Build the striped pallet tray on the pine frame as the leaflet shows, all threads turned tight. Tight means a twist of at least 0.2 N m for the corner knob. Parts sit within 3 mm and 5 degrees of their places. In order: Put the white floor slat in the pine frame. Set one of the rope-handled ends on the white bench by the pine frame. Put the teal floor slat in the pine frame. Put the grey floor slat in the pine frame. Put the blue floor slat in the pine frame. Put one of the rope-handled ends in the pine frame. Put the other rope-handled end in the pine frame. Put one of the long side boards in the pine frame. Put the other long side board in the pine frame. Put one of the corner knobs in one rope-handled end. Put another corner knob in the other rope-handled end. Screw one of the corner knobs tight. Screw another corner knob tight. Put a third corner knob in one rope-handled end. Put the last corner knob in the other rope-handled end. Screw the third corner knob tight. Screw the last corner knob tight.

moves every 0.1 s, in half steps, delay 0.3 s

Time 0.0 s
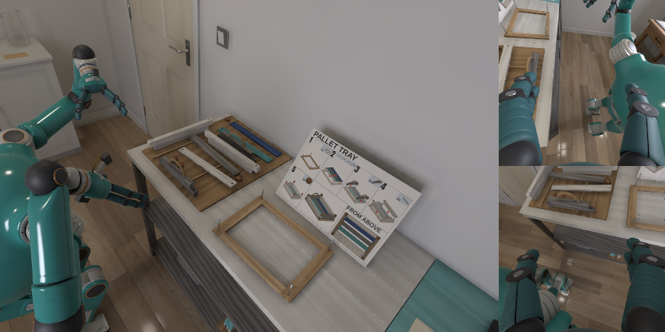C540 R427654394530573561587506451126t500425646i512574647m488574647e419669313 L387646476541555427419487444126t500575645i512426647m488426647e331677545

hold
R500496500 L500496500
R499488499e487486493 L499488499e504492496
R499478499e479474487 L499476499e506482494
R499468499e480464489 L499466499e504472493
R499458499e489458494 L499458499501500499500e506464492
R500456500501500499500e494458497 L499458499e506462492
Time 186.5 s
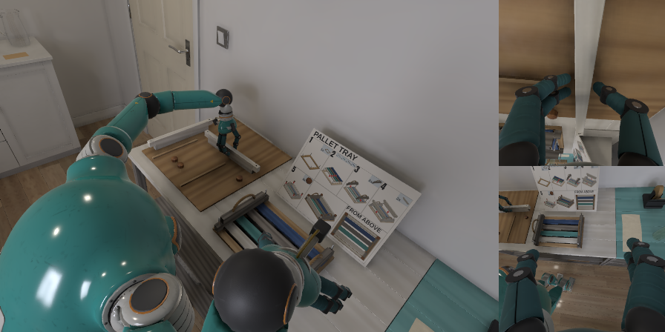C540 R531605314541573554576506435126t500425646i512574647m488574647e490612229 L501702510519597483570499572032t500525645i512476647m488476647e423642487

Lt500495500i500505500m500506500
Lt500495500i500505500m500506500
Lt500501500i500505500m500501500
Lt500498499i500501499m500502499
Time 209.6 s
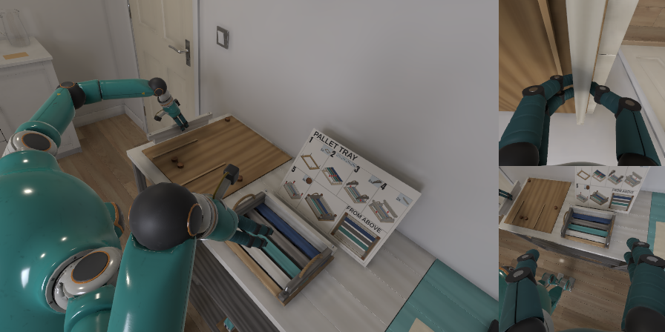C540 R501605337529573561587506451126t500425646i512574647m488574647e478612246 L444692535532591527434500576014t500516645i512484646m488485647e359638485

L546472410500526500500e513486502
L547476408500528500500e518494502
L549476407500528500500e524496502
L548482406499528501500
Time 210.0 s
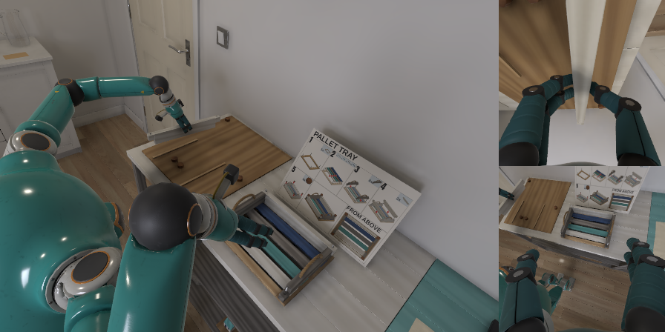C540 R501605336529573561587506451126t500425646i512574647m488574647e478612246 L452684520536591522447500585014t500516645i512484646m488485647e359634485

L548484406497528500500
L548486406497528500500
L549486407500528500500
L549488407500528500500
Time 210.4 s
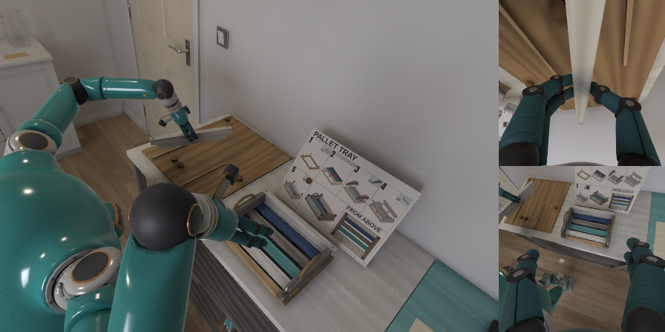C540 R501605336529573561587506451126t500425646i512574647m488574647e478612246 L462679499539591515466499594014t500516645i512484646m488485647e365633485

L549488407499528499500
L548488406499530499500e558498493
L548486406500530500500
L549486407500528500500
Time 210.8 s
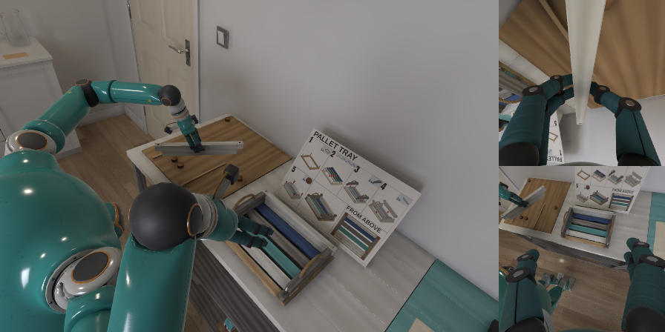C540 R501605336529573561587506451126t500425646i512574647m488574647e478612246 L473677478541591506487500599014t500516645i512484646m488485647e375635485

L549488407497528500500
L549490407497528500500
L548492406500528500500
L549496407501528499500
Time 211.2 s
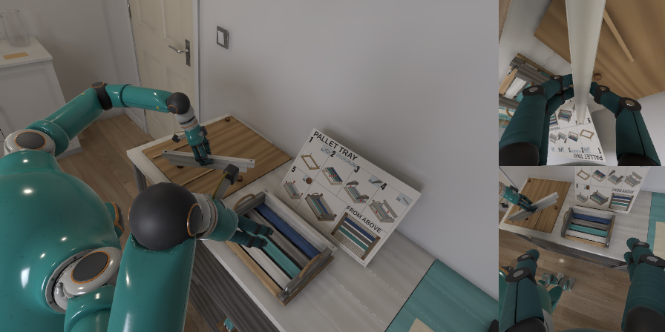C540 R501605336529573561587506451126t500425646i512574647m488574647e478612246 L483674456542591497509500600014t500516645i512484646m488485647e389635483

L549498407499528499500
L550500406499528499500
L549504407500528500500
L549508407500528500500
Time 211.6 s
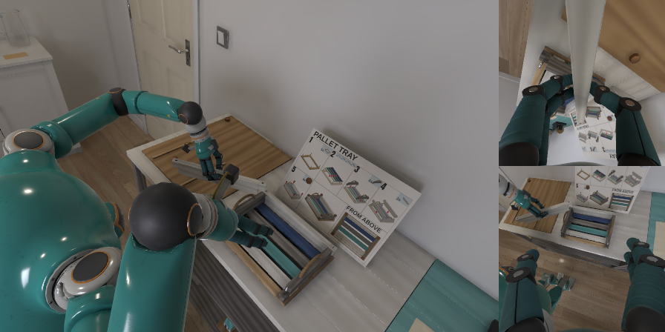C540 R501605336530573561587506451126t500425646i512574647m488574647e478612246 L494672435540591487530500595014t500516645i512484646m488485647e405635477

L549514407499528499500
L549516407499526499500
L549518407500526500500
L547518408501528499500
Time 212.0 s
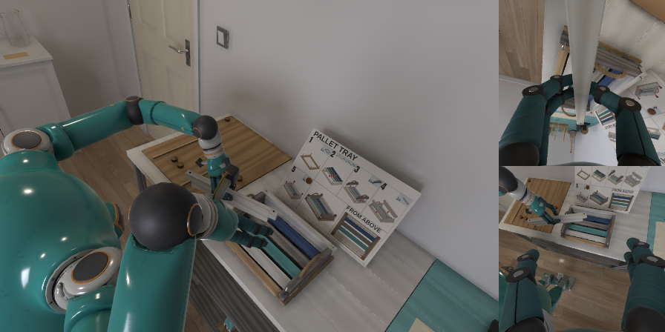C540 R501605336530573561587506451126t500425646i512574647m488574647e478612246 L504674414535591479550501586014t500516645i512484646m488485647e422636466

L543520413500526497500
L535530430499520499500
L526540452499514499500
L514542475
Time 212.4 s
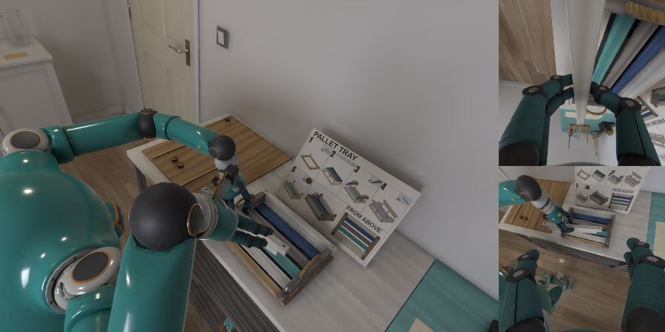C540 R501605336530573561587506451126t500425646i512574647m488574647e478612246 L516678390530591471569500572014t500516645i512484646m488485647e438638446

L504534490500502500500
L499520499
L500506500
hold
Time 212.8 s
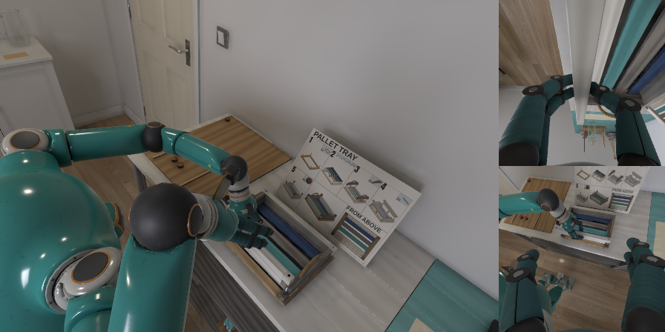C540 R501605336529573561587506451126t500425646i512574647m488574647e478612246 L521686381527591468575501566014t500516645i512484646m488485647e442642440

hold
hold
hold
hold
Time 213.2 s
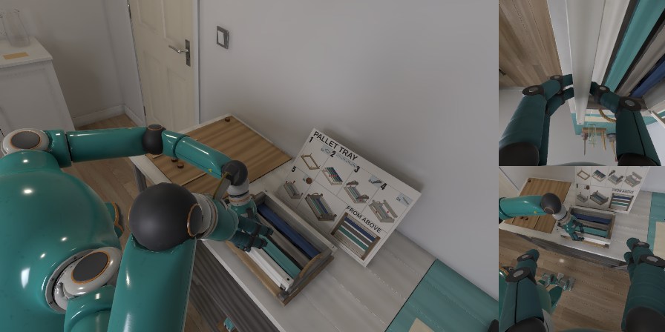C540 R501605336529573562587506451126t500425646i512574647m488574647e478612246 L521689381527591468575501566014t500516645i512484646m488485647e442643439

L500502500501500499500
L504504499
L506508497503500500500
L506508497
L503506497503500500500
L500504497
L499502499
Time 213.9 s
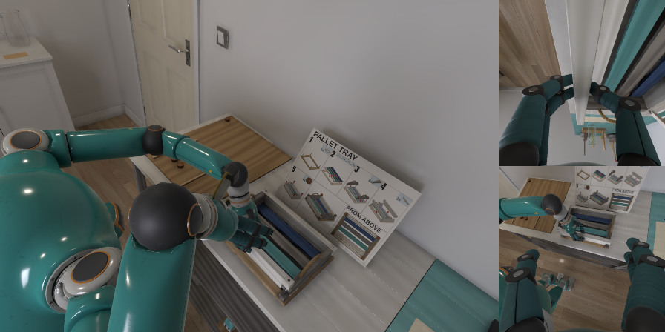C540 R501605336529573561587506451126t500425646i512574647m488574647e478612246 L521690381527591469575500566014t500516645i512484646m488485647e442643438

L501502499
L503502500
hold
L500502503
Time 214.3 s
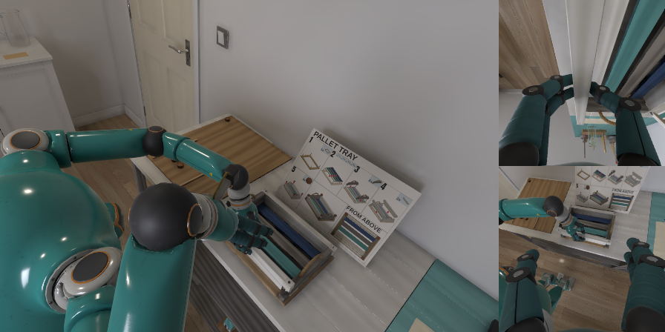C540 R501605336529573561587506451126t500425646i512574647m488574647e478612246 L522691380527591470575499566014t500516645i512484646m488485647e442644438

hold
L499502501
L499504499
L499504499
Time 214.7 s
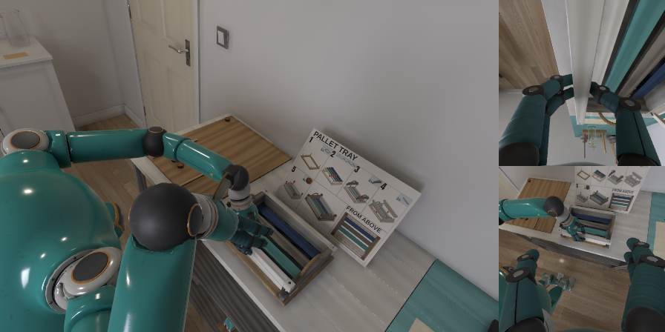C540 R501605336529573561587506451126t500425646i512574647m488574647e478612246 L522691380527591470575499566014t500516645i512484646m488485647e443644437

L499502499
L500502500
L501502501499502499500
L500502500
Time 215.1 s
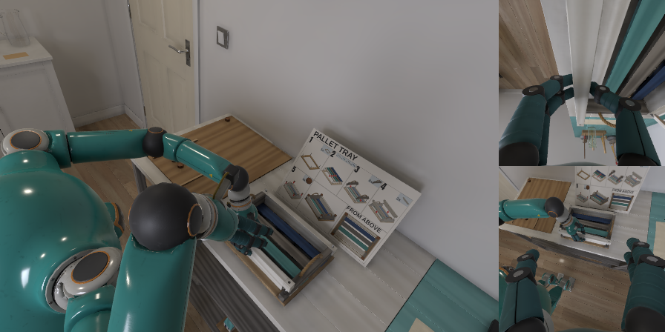C540 R501605336529573561587506451126t500425646i512574647m488574647e478612246 L522692380527591470575499566014t500516645i512484646m488485647e442644437

L499502501499500499500
L500502500
hold
hold
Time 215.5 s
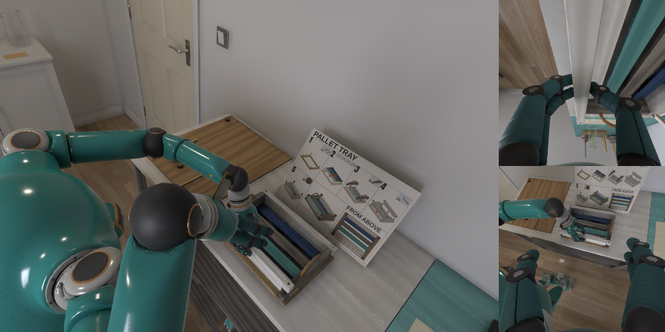C540 R501605336529573561587506451126t500425646i512574647m488574647e478612246 L522693380528591469576499565014t500516645i512484646m488485647e442645438

hold
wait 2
L499512499
L499524499
L499520499
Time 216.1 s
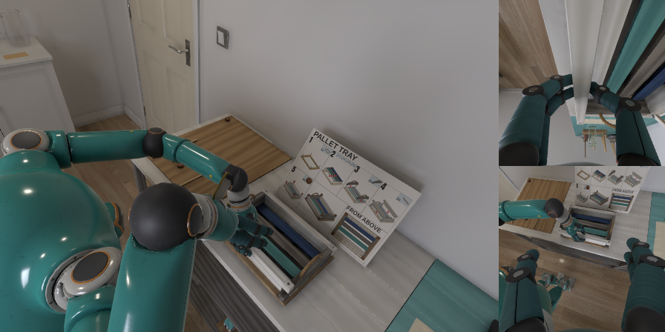C540 R501605336529573561587506451126t500425646i512574647m488574647e478612246 L522693380528591469576499565014t500516645i512484646m488485647e442645438

hold
hold
hold
Lt500479490i500518492
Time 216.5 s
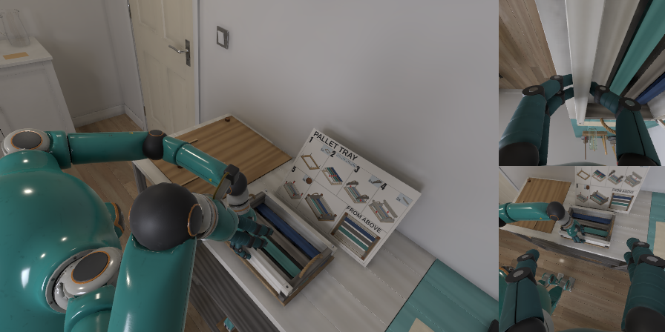C540 R501605336529573561587506451126t500425646i512574647m488574647e478612246 L522697380528591469576499565014t500516645i512484646m488485647e442647438

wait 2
L500508500
L500516500
L500518500
L500516500
L499510501
hold
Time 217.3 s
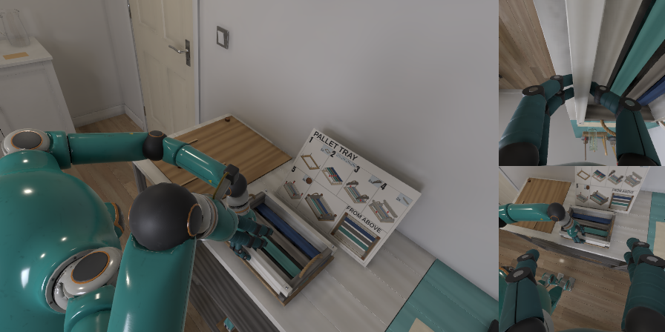C540 R501605336529573561587506451126t500425646i512574647m488574647e478612246 L522699380528591469576499565014t500516645i512485646m488485647e442648438

hold
hold
Lt500489496i500509497m500510497
Lt500499500i500501500m500501500
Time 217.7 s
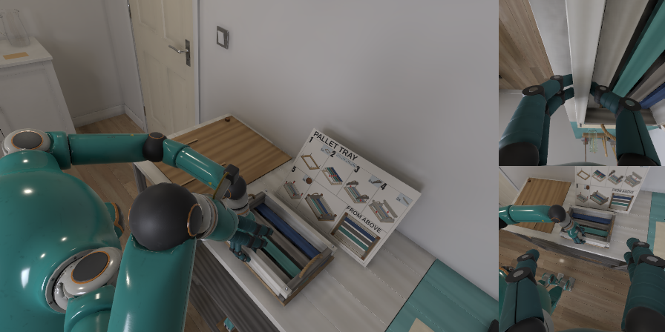C540 R501605336529573561587506451126t500425646i512574647m488574647e478612246 L522701380528591469576499565014t500516645i512485646m488485647e441650438

Lt500502500i500499500m500499500
Lt500502500i500497500m500497500
Lt500503499i500496499m500496499
Lt500508500i500492500m500491500
Lt500509500m500491500
Lt500506500
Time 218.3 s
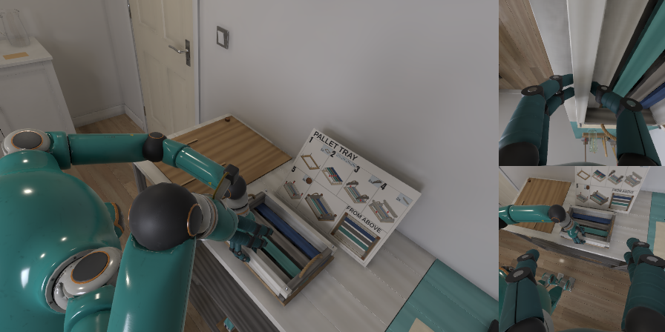C540 R501605336529573561587506451126t500425646i512574647m488574647e478612246 L522701380528591469576499565018t500519646i512483646m488483647e441650438

hold
Li500498500
Lm500500499
hold
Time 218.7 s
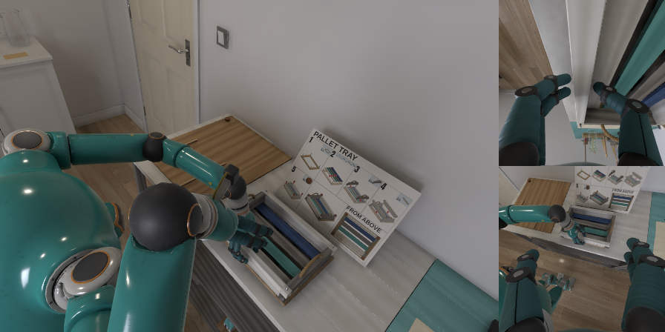C540 R501605336529573561587506451126t500425646i512574647m488574647e478612246 L522701380528591469576499565034t500527645i512476646m488475647e441650438

L497490503
L493470507
L484450518501498499500
L477434531506496497500
L466438548514492494500
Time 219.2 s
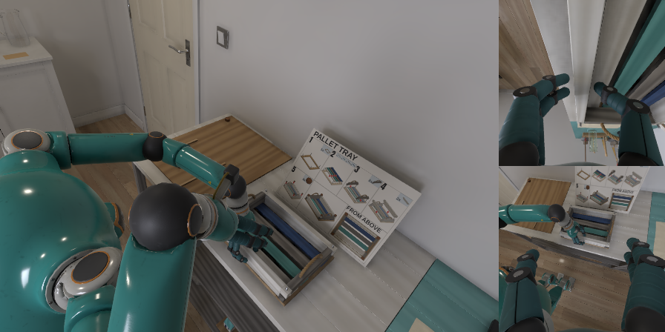C540 R501605336529573561587506451126t500425646i512574647m488574647e478612246 L521699381528591469576499565036t500527645i512474646m488474646e441649438

L451460565521488493500
L443476576524484490500
L438480580524484490500
L440484581520484492500
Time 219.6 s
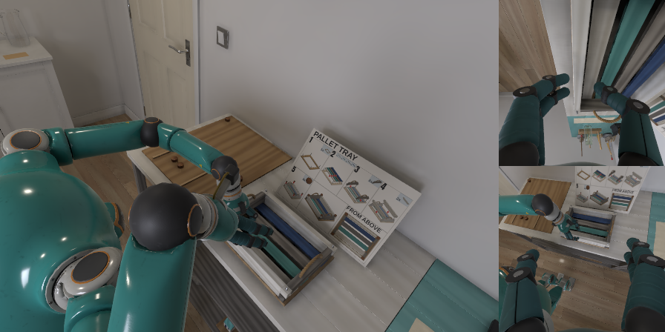C540 R501605336529573562587506451126t500425646i512574647m488574647e478612246 L515687389533592478572491568036t500527645i512474646m488474646e438642447

L440488581517486494500
L440494581513486496500e439480555
L441498583508488500500
L441502583506488503500
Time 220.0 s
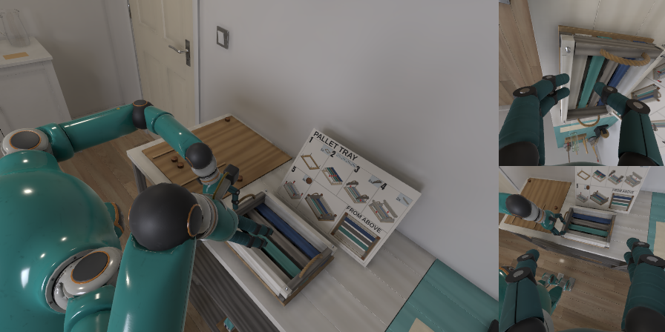C540 R501605336529573562587506451126t500425646i512574647m488574647e478612246 L502682408542591497562474574036t500527645i512474646m488474646e427635461

L441504583506488503500
L441506583506488503500
L441506583504488504500
L441506583504488504500e422488529
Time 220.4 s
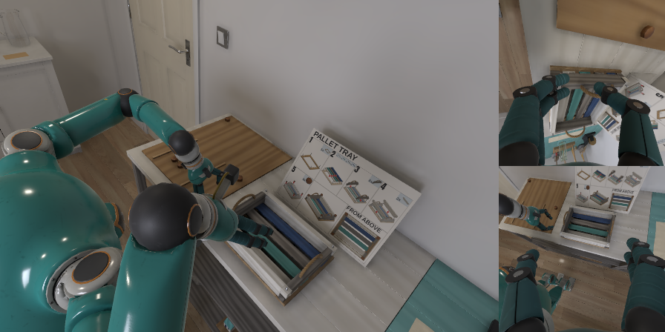C540 R501605336529573562587506451126t500425646i512574647m488574647e478612246 L489682426542590507555469578036t500527645i512474646m488474646e412633473

L441510583504488504500e422486523
L441512583503488509500
L443516584498488513500
L446518584494488517500
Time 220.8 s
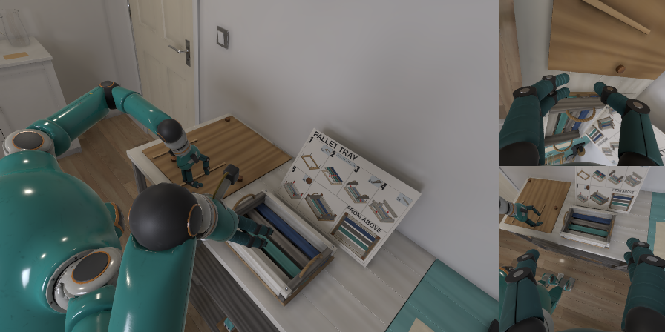C540 R501605336529573562587506451126t500425646i512574647m488574647e478612246 L476683446539591514548467581036t500527645i512474646m488474646e395632481

L446522582490488521500
L448526579487490524500
L451532576484490527500
L456534566484492527500
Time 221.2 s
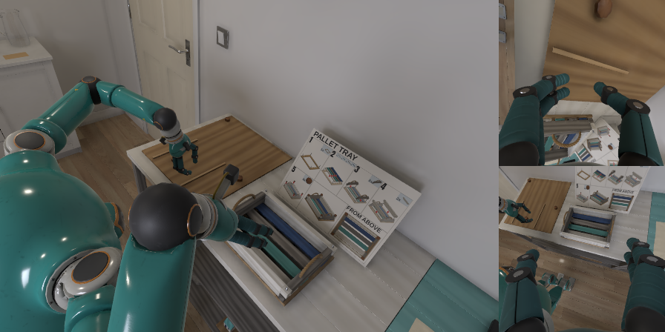C540 R501605336529573562587506451126t500425646i512574647m488574647e478612246 L464687464528595515543474586036t500527645i512474646m488474646e379630485

L463534556486494523500
L474532542490494518500
L481530530493496513500
L489520517496498507500
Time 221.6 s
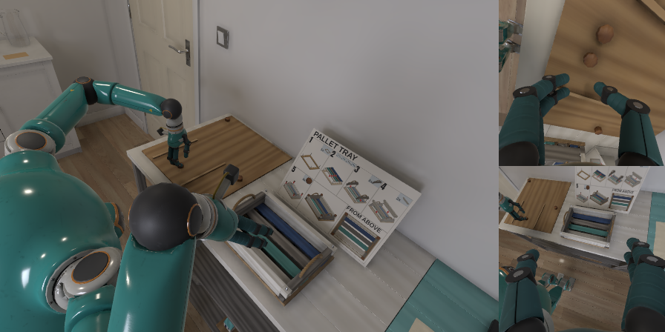C540 R501605336529573562587506451126t500425646i512574647m488574647e478612246 L453694480509600504541492591036t500527645i512474646m488474646e373632485

L496508507
L500502500501500501500
Le503492500
hold
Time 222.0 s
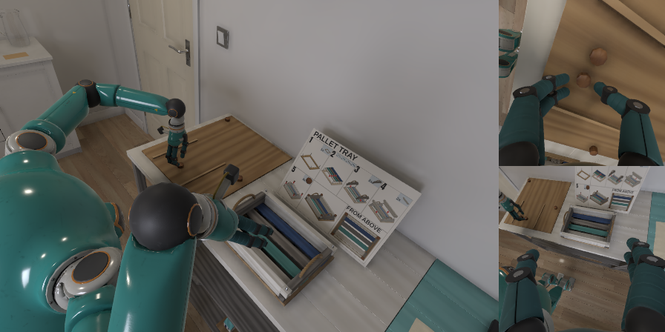C540 R501605336529573561587506451126t500425646i512574647m488574647e478612246 L449700486500600499539500592036t500527645i512474646m488474646e374635485

hold
hold
hold
L504516504
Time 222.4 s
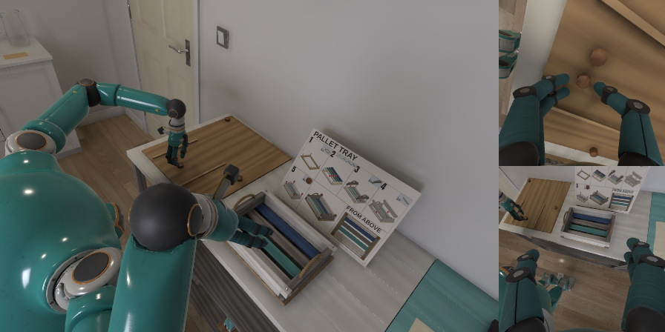C540 R501605336529573561587506451126t500425646i512574647m488574647e478612246 L449700486500600500539500592036t500527645i512474646m488474646e375634485

L508532506
L507534504
L503526503
L500516500
hold
